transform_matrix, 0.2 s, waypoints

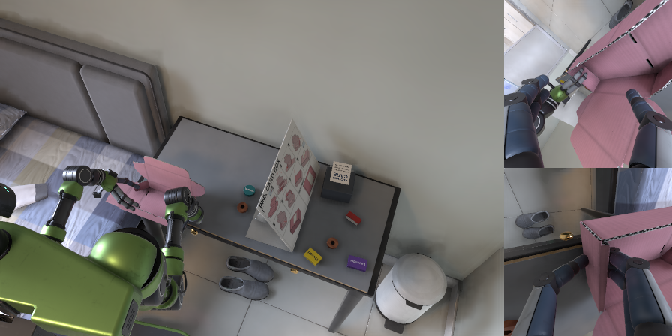R 540 -135 42, 21 31 -93, 13 93 34, 5, tips 0 -7 143, 12 15 145, -12 15 146. L 545 64 144, -4 -77 -64, 85 31 -43, 115, tips 0 67 146, 12 -64 147, -12 -66 147. Base. Camera -199 -528 1633, 54 10 -84, 20 -98 1
right matrix: -0.968 0.135 0.211 0.540 0.196 0.932 0.306 -0.135 -0.155 0.338 -0.928 0.042; gripper: 0.005; thumb: 0.000 -0.007 0.143; index: 0.012 0.015 0.145; middle: -0.012 0.015 0.146
left matrix: -0.526 0.849 -0.040 0.545 0.559 0.310 -0.769 0.064 -0.641 -0.427 -0.638 0.144; gripper: 0.115; thumb: 0.000 0.067 0.146; index: 0.012 -0.064 0.147; middle: -0.012 -0.066 0.147
base: 0.000 0.000 0.000

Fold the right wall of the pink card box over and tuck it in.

right matrix: -0.968 0.134 0.212 0.539 0.196 0.931 0.309 -0.135 -0.156 0.340 -0.927 0.043; gripper: 0.000; thumb: 0.000 0.001 0.140; index: 0.012 0.006 0.142; middle: -0.012 0.003 0.141
left matrix: -0.703 0.708 -0.058 0.555 0.464 0.396 -0.793 0.036 -0.538 -0.585 -0.607 0.145; gripper: 0.096; thumb: 0.000 0.056 0.146; index: 0.012 -0.053 0.147; middle: -0.012 -0.054 0.147
